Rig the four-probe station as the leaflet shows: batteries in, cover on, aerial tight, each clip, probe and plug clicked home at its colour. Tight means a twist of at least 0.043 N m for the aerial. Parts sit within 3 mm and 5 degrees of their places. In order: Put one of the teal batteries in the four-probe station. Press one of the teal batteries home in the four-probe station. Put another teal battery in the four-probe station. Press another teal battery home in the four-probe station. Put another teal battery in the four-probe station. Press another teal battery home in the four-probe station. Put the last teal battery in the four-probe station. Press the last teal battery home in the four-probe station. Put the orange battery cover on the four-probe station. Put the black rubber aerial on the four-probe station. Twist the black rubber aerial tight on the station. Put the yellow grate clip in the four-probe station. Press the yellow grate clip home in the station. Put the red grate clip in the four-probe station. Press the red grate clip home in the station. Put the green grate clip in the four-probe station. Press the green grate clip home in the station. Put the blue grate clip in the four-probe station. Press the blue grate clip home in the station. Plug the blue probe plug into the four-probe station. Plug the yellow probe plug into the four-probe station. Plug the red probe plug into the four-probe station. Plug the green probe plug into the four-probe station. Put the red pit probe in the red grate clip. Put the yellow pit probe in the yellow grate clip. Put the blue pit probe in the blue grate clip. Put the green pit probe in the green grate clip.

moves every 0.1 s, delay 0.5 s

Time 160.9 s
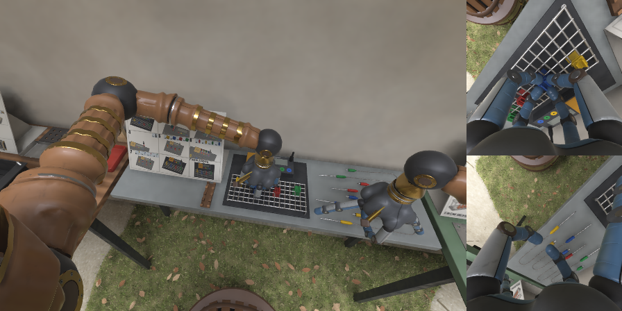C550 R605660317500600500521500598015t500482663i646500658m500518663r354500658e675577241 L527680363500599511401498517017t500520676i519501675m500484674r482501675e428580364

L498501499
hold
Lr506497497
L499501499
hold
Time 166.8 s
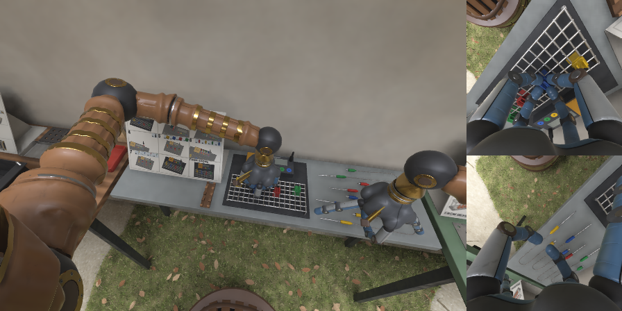C550 R605660317500600500521500598015t500482663i646500658m500518663r354500658e675577241 L527681363500600507401498517018t500521676i517500676m500484675r481501676e427581364

L501498499
L500499499t500499500
L499501499i498500499m500501500r503499499
Lt500498500i496500498m500502499r504499498
L499501499i496500498m500503499r505499498
Lt500500501i499500499m500501500r502500499
L499501499t500501500i499500500
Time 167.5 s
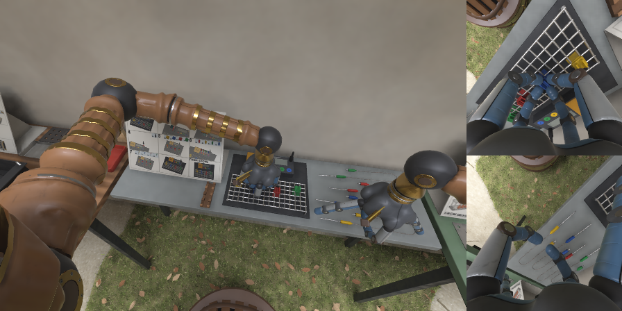C550 R605660317500600500521500598015t500482663i646500658m500518663r354500658e675577240 L527680363500600507401498517018t500521676i517500676m500484675r481501676e427580364

hold
L499500498m500499500
L498500497
L497500498
L497498499r503499499
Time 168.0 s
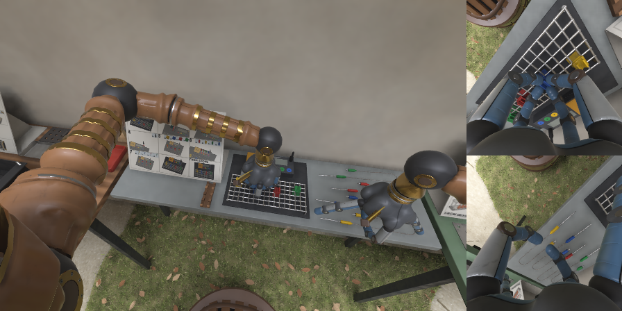C550 R605660317500600500521500598015t500482663i646500658m500518663r354500658e675577240 L527681363500600507401498517016t500520677i517500676m500484675r481501676e427581364

Lm500501500
L498499498t500499500
L498498499i497500499m500503499r505500498
L498497499t500498500
L498496499t500498499i496500498m500504498r506500497
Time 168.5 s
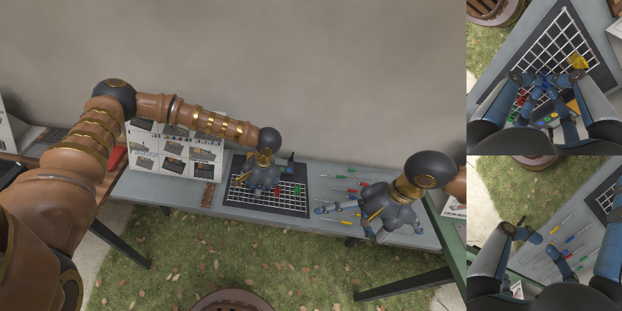C550 R605660317500600500521500598015t500482663i646500658m500518663r354500658e675577240 L527680362500600507401498517018t500520676i517500676m500483675r481500677e427581363

L498496499t500497499i495500498m500505498r507500497
L499496499t500497499i495500498m500506498r507500497
L499497499t500501501i501500501m500500501r501500500
L499497499i502500501m500500501
L498496498t500501501i501500500m500501500r502500499
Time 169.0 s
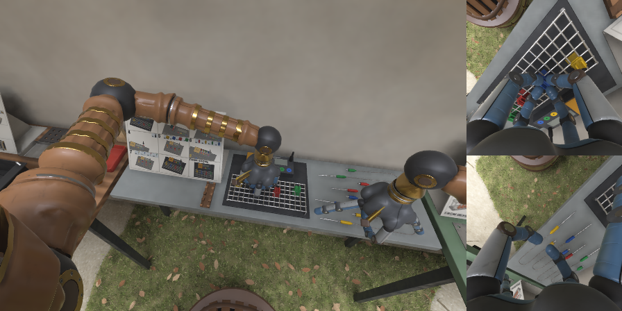C550 R605660317500600500521500598015t500482663i646500658m500518663r354500658e675577240 L526679362500600507401498517015t500518676i515500676m500484675r482500676e426580363

L499496498t500498499i497500498m500503498r504500498
L499496499t500498499i498500499m500502499r503500499
L499496499t500497499i497500499m500503499r503500499
L499496499t500505503i508500504m500493504r492500504
L499496499t500501503i503499504m500498504r497500504
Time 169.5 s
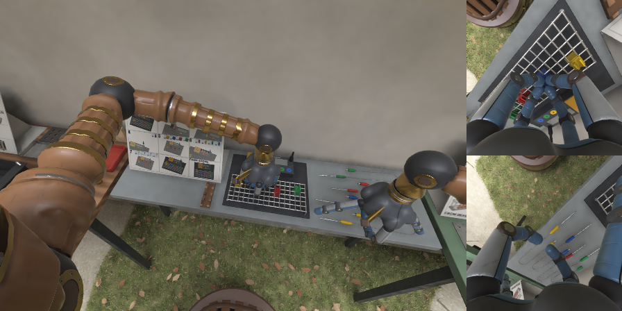C550 R605660317500600500521500598015t500482663i646500658m500518663r354500658e675577240 L526678362500600507401498517012t500518677i513500675m500486675r485500675e426579363

L499496499t500500503
L499496499t500497501m500503501r502500501
L499496499t500495500i496500500m500505500r505500500
L499496499t500495500i496500500m500505500r505500500
L499496500t500495500i496500500m500505500r505500500
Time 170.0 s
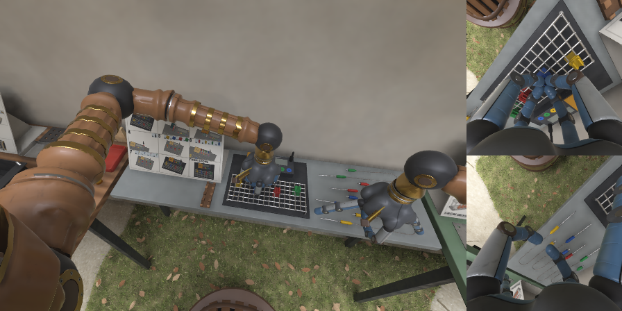C550 R605660317500600500521500598015t500482663i646500658m500518663r354500658e675577240 L526676362499600507401498517016t500519678i516500677m500484678r483500677e426578364

L499497500t500495500i495500500m500506500r505500500
L499497499t500494499i495500500m500506499r506500499
L499496499t500494499i494500499r507500499
L498496499t500495498i495500497m500507496r507500497
L498496499t500493497i492500496m500510495r509500495
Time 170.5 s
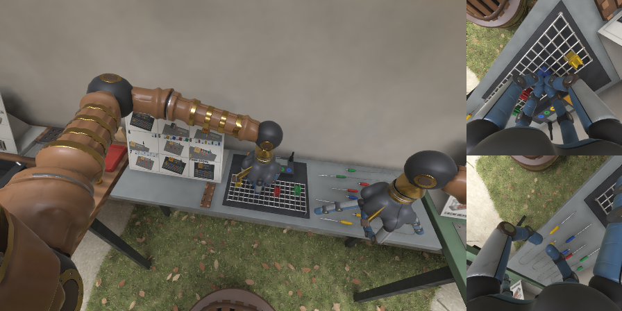C550 R605660317500600500521500598015t500482663i646500658m500518663r354500658e675577240 L526674362500600507401498517005t500513679i513500679m500488680r487500680e426577364

L499496499i491500496r510500495
L499496499m500510495
L499496498
L499496498t500494496i492501495r509500495
L499496499m501509495
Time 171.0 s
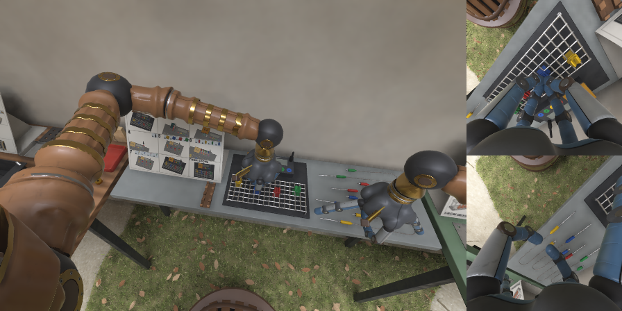C550 R605660317500600500521500598015t500482663i646500658m500518663r354500658e675577240 L526672362500600507401498517002t500511681i512500680m500489681r488500681e425577364

L499496499r509499495
L499497499
L499497499t500494497r508499495
L499496499
L499496499i493501496m501508495
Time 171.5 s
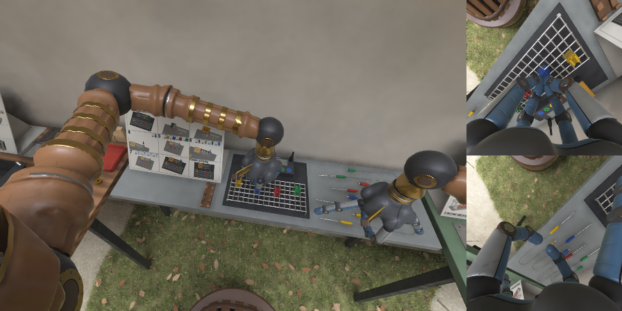C550 R605660317500600500521500598015t500482663i646500658m500518663r354500658e675577240 L526670362500600507401498517002t500510680i512500680m500489681r489500681e425576364

L499496499
L498496499t500495497r508500496
L498496499m502508496
L499497499i493502496
L499497499
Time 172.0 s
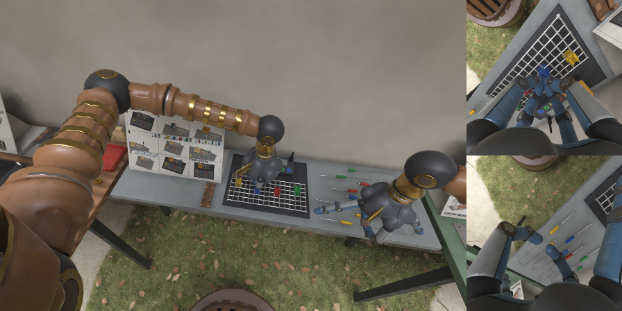C550 R605660317500600500521500598015t500482663i646500658m500518663r354500658e675577240 L526669362500600507401498517002t500510680i512500680m500490681r489500680e425575364

L499496499t500495497r507499496
L499496499
L499496499m501507496
L499496499i493502496
L499496499t500495497
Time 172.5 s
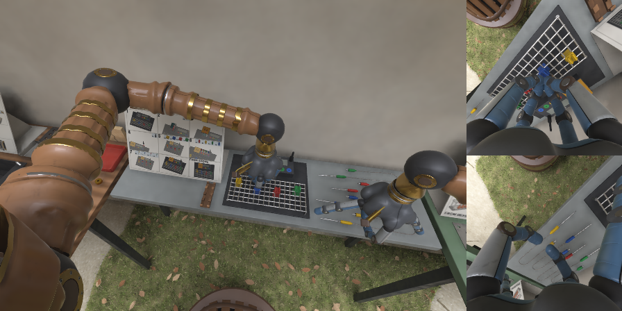C550 R605660317500600500521500598015t500482663i646500658m500518663r354500658e675577240 L526667362500600507401498517002t500511680i512500680m501490680r489500680e425574364

L499496499i494502496
L499496499m501507496
L499496499i494501497r506499496
L499496498
L498496498t500496497
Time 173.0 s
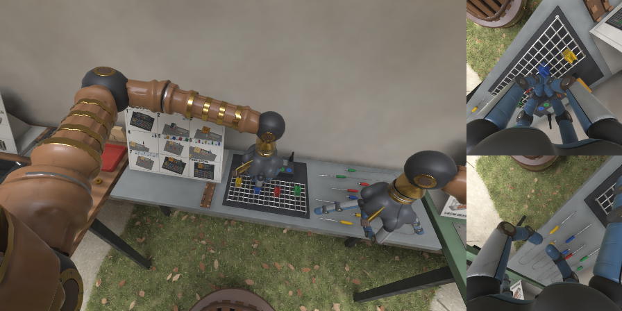C550 R605660317500600500521500598015t500482663i646500658m500518663r354500658e675577240 L526665361500600507401498517002t500511680i512501680m500490680r489500680e425573364

L498496499m501506496
L499496499
L499497499
L499497499
L499496499
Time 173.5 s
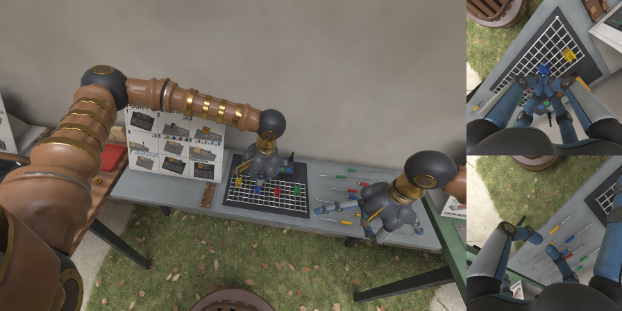C550 R605660317500600500521500598015t500482663i646500658m500518663r354500658e675577240 L526664361500600507401498517002t500511679i512501680m501490680r488500680e425572364

L499496499i494502497
L499496499
L499496498
L499496498i495501497r505500497
L499496499
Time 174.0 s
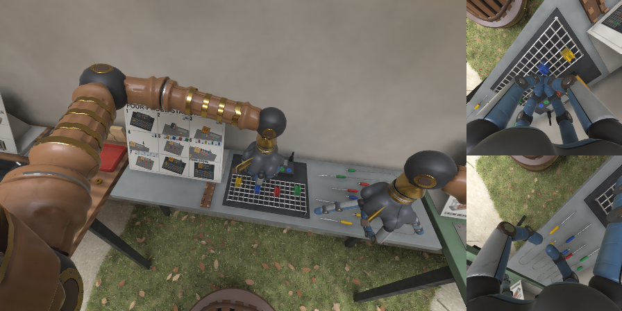C550 R605660317500600500521500598015t500482663i646500658m500518663r354500658e675577240 L526662361499600507401498517002t500511679i512501680m501490680r489500679e424571364

L499496499m501506497
L499496499
L499496499
L499497499t500500499i500501500m501501500r500499500
L498497499t500499500i498501500r501499500
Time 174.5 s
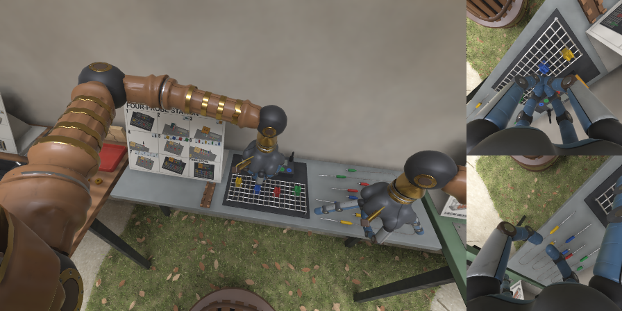C550 R605660317500600500521500598015t500482663i646500658m500518663r354500658e675577240 L526660361500600507401498517002t500511679i512501679m501490679r488500679e424571364

L498496499t500499499m501501499
L499496499t500498499r503500499
L499496499t500497499i497501499
L499496499t500498499r503499499
L499496499m501499499r499499499
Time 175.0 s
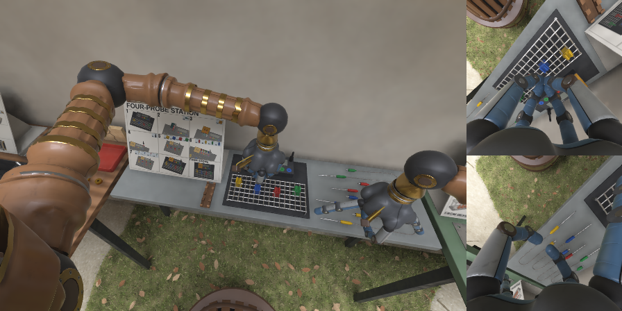C550 R605660317500600500521500598015t500482663i646500658m500518663r354500658e675577240 L526658361500600507401498517004t500513679i513501680m501489680r487500680e424570364

L499496499t500497499r499500499
L499496499i497501498m501499499
L499496499m501498500r498500500
L499496499t500501498i498501497m501500498r500501498
L499496499t500499497i496501496m501504497r504501497
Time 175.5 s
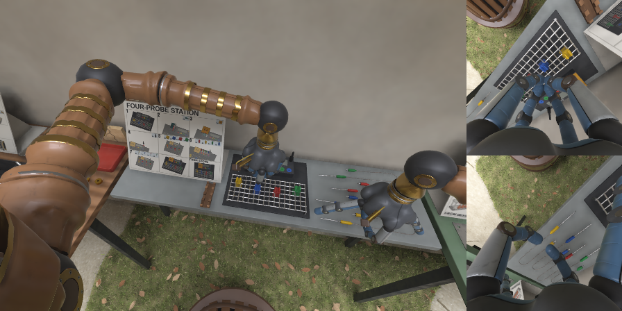C550 R605660317500600500521500598015t500482663i646500658m500518663r354500658e675577240 L526657361500600507401498517005t500512679i513501680m501488680r488499680e424569364

L499496499
L499497498
L498497498r503500499
L498496499m501502499
L499496499
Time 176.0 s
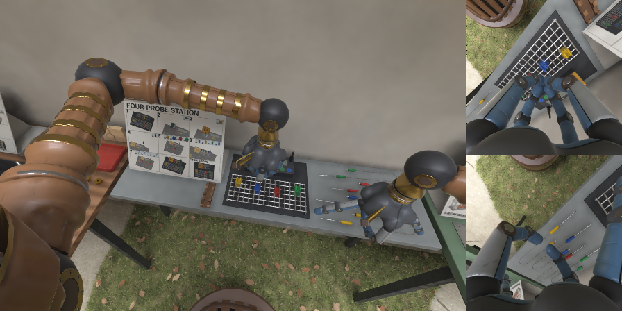C550 R605660317500600500521500598015t500482663i646500658m500518663r354500658e675577240 L526655361500600507401498517007t500512679i512501679m502486678r486500678e424568364

L499496499r503501499
L499496499t500499499
L499496499
L499497499
L499496499t500498499
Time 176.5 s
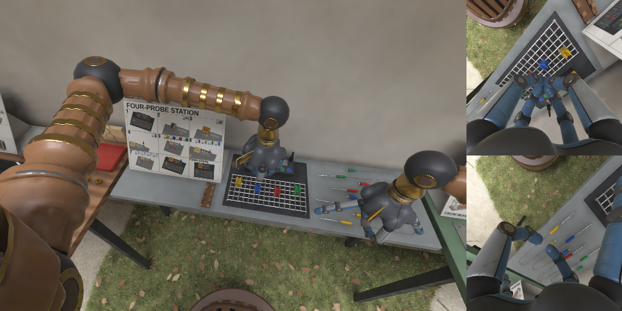C550 R605660317500600500521500598015t500482663i646500658m500518663r354500658e675577240 L526653360500600507401498517005t500512678i512502678m502488677r488500678e424567364

L499496499
L499496498
L498496498
L498496499
L499496499
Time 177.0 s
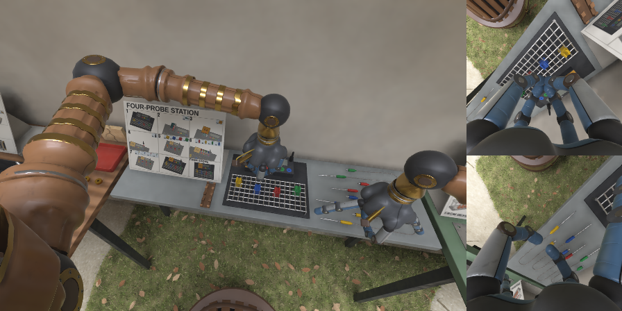C550 R605660317500600500521500598015t500482663i646500658m500518663r354500658e675577240 L526651360500600507401498517006t500513678i512502678m502488677r489500678e424566364

L499496499
L499497499
L499497499
L499496499
L498496499
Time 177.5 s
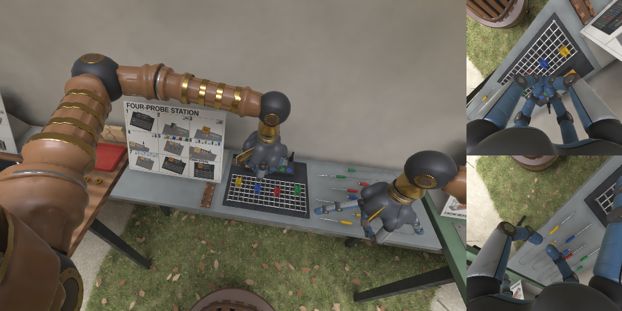C550 R605660317500600500521500598015t500482663i646500658m500518663r354500658e675577240 L526650360500600507401498517006t500513678i512502678m502488677r489500678e424566364

L498496499
L499496498
L499496498
L499496499
L499496499
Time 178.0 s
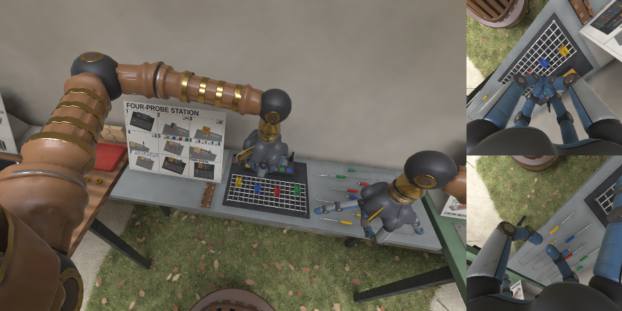C550 R605660317500600500521500598015t500482663i646500658m500518663r354500658e675577240 L526648360499600507401498517006t500513678i512502678m502488677r489500678e423565364

L499496499
L499496499
L499496499
L499497499
L499497499
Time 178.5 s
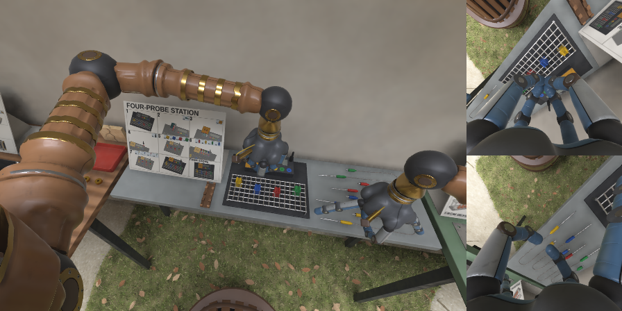C550 R605660317500600500521500598015t500482663i646500658m500518663r354500658e675577240 L526646360500600507401498517006t500513678i512502678m502488677r489500678e423564364

L498496499
L498496498
L499496498
L499496499
L499496499
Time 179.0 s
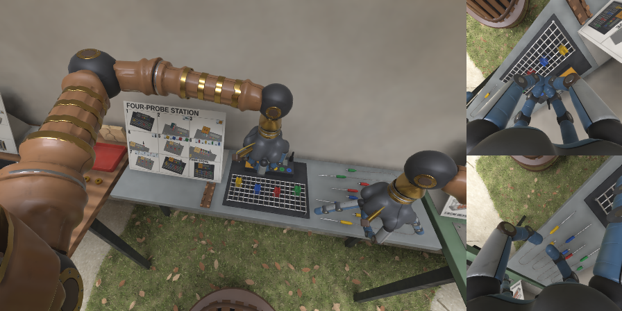C550 R605660317500600500521500598015t500482663i646500658m500518663r354500658e675577240 L526644360500600507401498517006t500513678i512502678m502488677r489500678e423563364

L499496499
L499496499
L499496499
L498496499
L498497499
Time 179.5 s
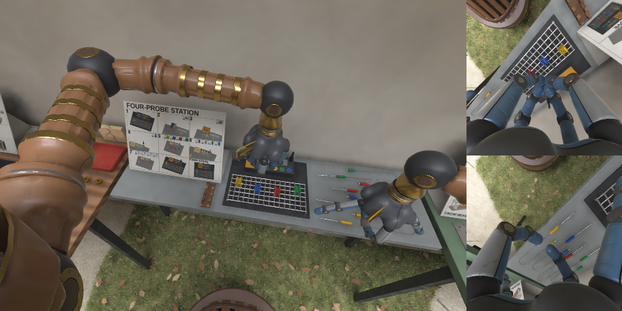C550 R605660317500600500521500598015t500482663i646500658m500518663r354500658e675577240 L526643360499600507401498517006t500513678i512502678m502488677r489500678e423562364

L499497499
L499496499
L499496499
L499496499
L499496499
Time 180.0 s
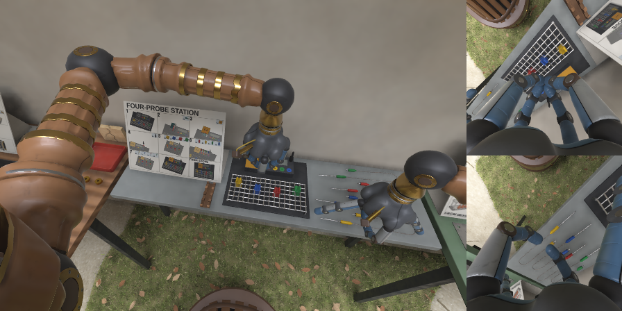C550 R605660317500600500521500598015t500482663i646500658m500518663r354500658e675577240 L526641360500600507401498517006t500513678i512502678m502488677r489500678e423561364

L499496498
L498496498
L498496499
L499496499
L499496499
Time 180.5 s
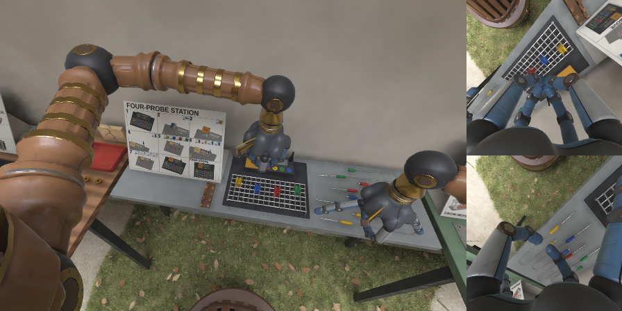C550 R605660317500600500521500598015t500482663i646500658m500518663r354500658e675577240 L526639360500600507401498517006t500513678i512502678m502488677r489500678e423561364

L499496499
L499497499
L499497499
L498496499
L498496499
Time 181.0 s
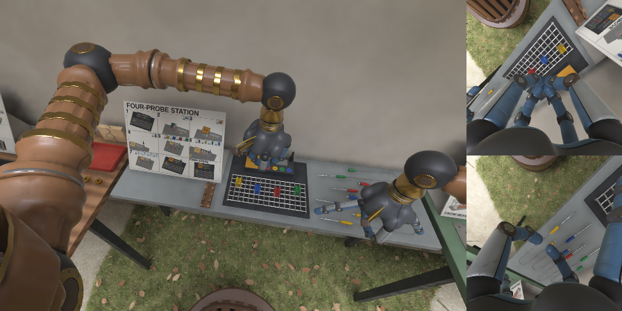C550 R605660317500600500521500598015t500482663i646500658m500518663r354500658e675577240 L526637359500600507401498517006t500513678i512502678m502488677r489500678e423560364

L499496499
L499496499
L499496498
L499497498
L499497499
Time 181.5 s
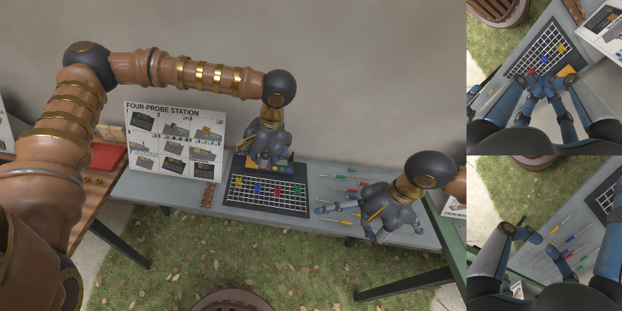C550 R605660317500600500521500598015t500482663i646500658m500518663r354500658e675577240 L526636359500600507401498517006t500513678i512502678m502488677r489500678e423559364

L498496499
L498496499
L499496499
L499496499
L499496499
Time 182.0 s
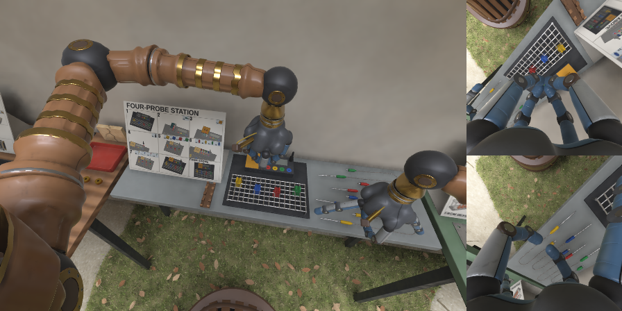C550 R605660317500600500521500598015t500482663i646500658m500518663r354500658e675577240 L526634359499600507401498517006t500513678i512502678m502488677r489500678e423558364

L499496499
L499496499
L499496499
L498496499
hold
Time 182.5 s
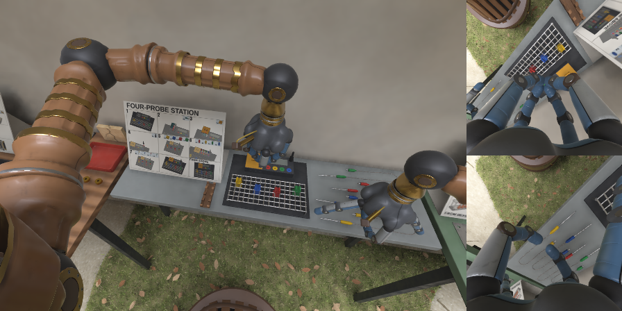C550 R605660317500600500521500598015t500482663i646500658m500518663r354500658e675577240 L526632359500600507401498517006t500513678i512502678m502488677r489500678e423557363

hold
hold
hold
hold
hold
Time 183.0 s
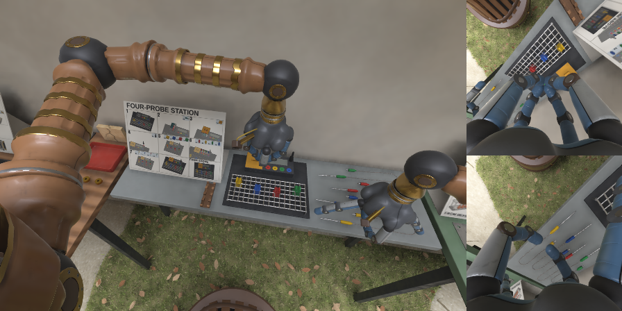C550 R605660317500600500521500598015t500482663i646500658m500518663r354500658e675577240 L526631359500600507401498517006t500513678i512502678m502488677r489500678e423557363

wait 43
L499508498
L499518498499500500500t500503500i502501500m501497500r498501500
L498529498t500510501i510501501m501490502r491501501
L498539497498500499500t500513501i514500501m501486502r487500501e499524501
L498548497497500499500m500489501e500529500
L498551497t500504500i507499500m499494500e501533499
L498549496498500500500i502499500m498499500r498500500e501531499
L498543497498500499500t500499500i500499500e501527498
L498533497498500499500i499499500e500521498
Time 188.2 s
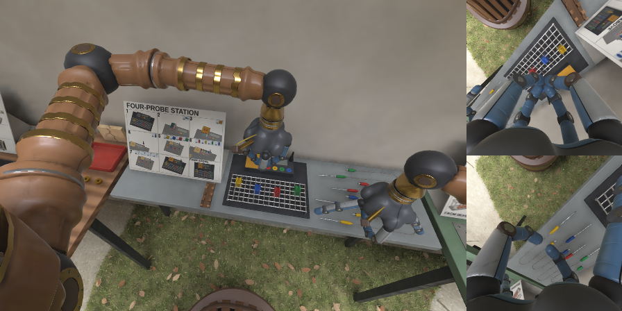C550 R605660317500600500521500598015t500482663i646500658m500518663r354500658e675577241 L526641358499600506401498517017t500519678i517503678m503483678r484501678e423564364

L498520498t500499500
L498510498
Lt500499500r500499500
Li499499500m499501500
hold
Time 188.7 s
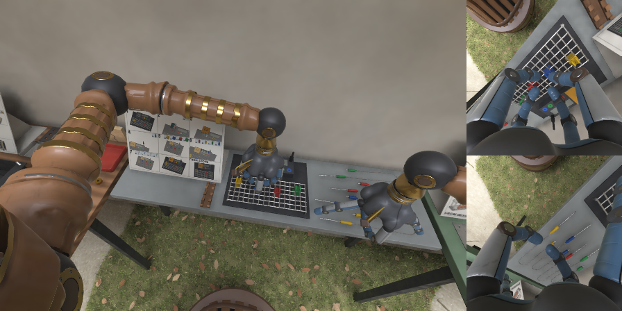C550 R605660317500600500521500598015t500482663i646500658m500518663r354500658e675577240 L526667357500600501401500517031t500525679i526501679m501475679r476501679e423579363

hold
hold
L498500500
hold
L498499499
hold
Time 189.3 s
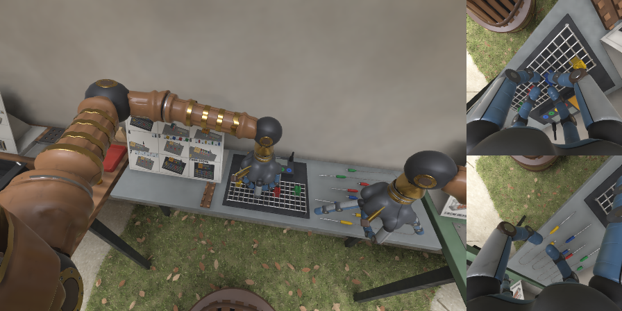C550 R605660317500600500521500598015t500482663i646500658m500518663r354500658e675577240 L526671357500600500401500517029t500524679i524500679m500476679r476500679e423581363

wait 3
L499501500
L499508500
L500515500
L500515499
L499511499500500500500
L499508499
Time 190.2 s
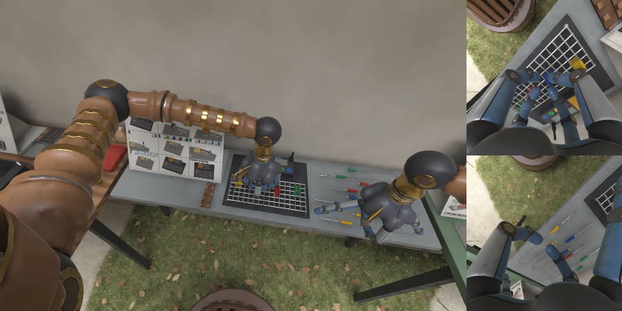C550 R605660317500600500521500598015t500482663i646500658m500518663r354500658e675577240 L525671357500600500401500517029t500524679i524500679m500476679r476500679e423581363

L499507499
L499509498r498500502
L498510498
L498510497r495500504
Lr494500505
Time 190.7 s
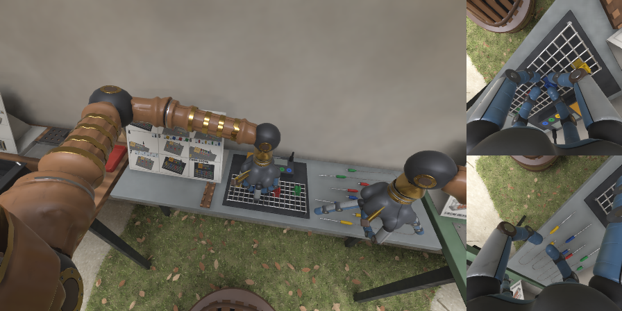C550 R605660317500600500521500598015t500482663i646500658m500518663r354500658e675577240 L526677358500600500401500517029t500524679i524500679m500476679r478500677e424585362

Lr493500506
Lr491500507
R500500501 L498508495t500504500i504500500m500496500r486500507
R504504509 L498504497t500505500i505500500m500495500r483500508
R509508519 L499501500i504500500r482500508
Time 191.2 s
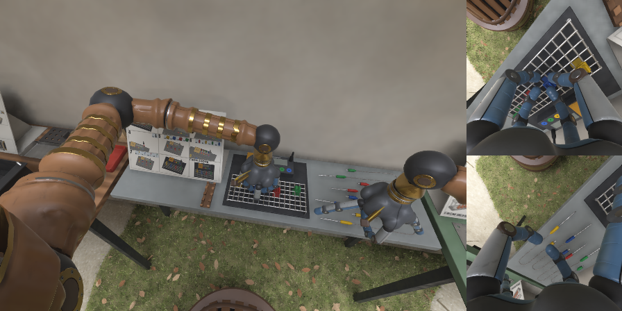C550 R605661317500600500521500598015t500482663i646500658m500518663r354500658e675577241 L526678359501600502401500517029t500524679i524500679m500476679r481500675e424586362

R516514531 L499501502r481500507
R522519540 L500500502r480500507
R525522545e495509526 L501493502r480500507e504493502
R526523547e494509529 L504485504499502500500r481500506
R526522546e493510529 L512479510499510500500r496500501
R523520542 L521474516500518500500r509500496
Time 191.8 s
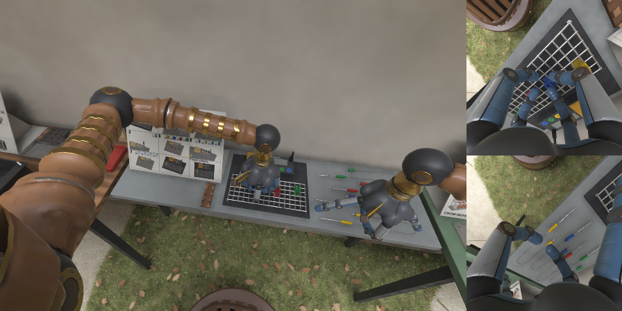C550 R608663323500600500521500598015t500482663i646500658m500518663r354500658e674580245 L526678359500600501401500517038t500529679i528500679m500472679r478500677e424586363

R519515533 L531468524500525500500r512500495
R513511523 L538463529500530500500r510500496
R506505512 L541460531500532500500e542478504
L541460532501532500500r502500500e545477502
L540461531501531499500e546480500
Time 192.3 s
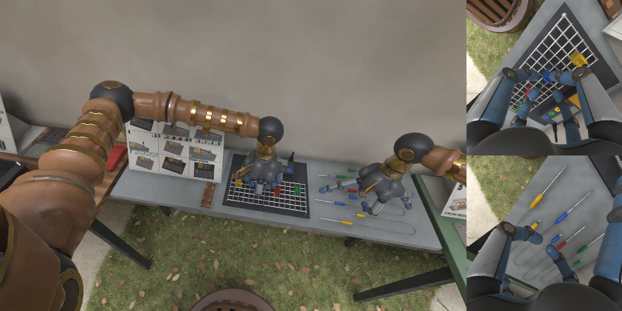C550 R622676348499600499521501598015t500482663i646500658m500518663r354500658e671585259 L530671362500600500404500527038t500529679i529500679m500471679r459500683e429579364

L537464528501529499500
R499499499 L529471523501523499500
L520479516501516500500
L509490508501508500500
L501497502
